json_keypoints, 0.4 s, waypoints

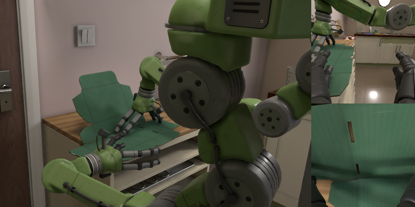R 680 -73 868, 20 3 -98, -22 98 -2, 126, tips 15 -101 127, 18 110 121, -18 103 128, -18 -102 129. L 442 86 924, 17 -98 0, -98 -17 1, 126, tips 18 74 146, 18 -74 147, -18 -74 147, -18 74 146. Base. Camera -285 562 1327, 77 -57 -29, -58 -81 5
{"right": {"points": [656.6, -76.8, 985.2, 696.5, -144.6, 868.8, 664.3, -2.1, 866.4], "thumb": [14.8, -101.2, 126.6], "index": [18.4, 110.2, 121.1], "middle": [-18.4, 102.9, 128.1], "ring": [-18.4, -102.0, 128.9]}, "left": {"points": [420.8, 204.5, 923.5, 369.6, 73.6, 924.2, 513.5, 99.0, 923.4], "thumb": [18.1, 73.5, 146.2], "index": [18.4, -74.0, 146.6], "middle": [-18.4, -74.0, 146.6], "ring": [-18.4, 74.2, 146.4]}, "base": [0.0, 0.0, 0.000]}

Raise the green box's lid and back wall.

{"right": {"points": [642.0, -98.6, 970.8, 665.2, -167.6, 850.6, 662.7, -21.6, 855.2], "thumb": [25.5, -99.1, 127.8], "index": [18.4, 111.8, 114.5], "middle": [-18.4, 102.3, 128.6], "ring": [-18.4, -102.3, 128.6]}, "left": {"points": [417.5, 185.6, 917.5, 359.3, 57.7, 918.4, 504.3, 75.1, 917.5], "thumb": [18.4, 73.0, 146.6], "index": [18.4, -73.0, 146.6], "middle": [-18.4, -73.0, 146.6], "ring": [-18.4, 73.2, 146.4]}, "base": [-0.1, 0.1, 0.001]}
